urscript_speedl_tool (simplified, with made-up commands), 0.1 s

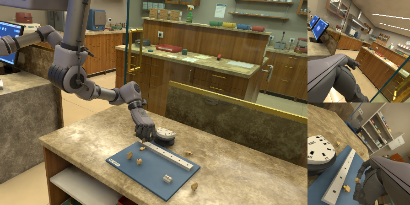R 4 521 812, -6 97 -25, 71 -14 -69, 3, tips 16 34 108, 22 58 110, 5 45 65, -12 42 58, -28 39 53. L -346 270 1293, 74 47 47, 52 3 -85, 96, tips 15 12 123, 26 -105 124, 5 -106 125, -16 -106 122, -40 -102 103. Base. Camera 580, 3 39 92, 100 -9 0

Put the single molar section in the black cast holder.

right: speedl(in_tool([0.042, -0.004, -0.031, 0.10, 0.53, 0.10]), a=5)
right: rq_move(255)
right: set_thumb([0.000, 0.000, 0.000])
right: set_index([0.000, 0.000, 0.000])
right: set_middle([0.000, 0.000, 0.000])
right: set_ring([0.000, 0.000, 0.000])
right: set_little([0.000, 0.000, 0.000])
left: speedl(in_tool([0.000, 0.000, 0.000, 0.00, 0.00, 0.00]), a=5)
left: rq_move(0)
left: set_thumb([0.000, 0.000, 0.000])
left: set_index([0.000, 0.000, 0.000])
left: set_middle([0.000, 0.000, 0.000])
left: set_ring([0.000, 0.000, 0.000])
left: set_little([0.000, 0.000, 0.000])
set_base([0.000, 0.000, 0.00])
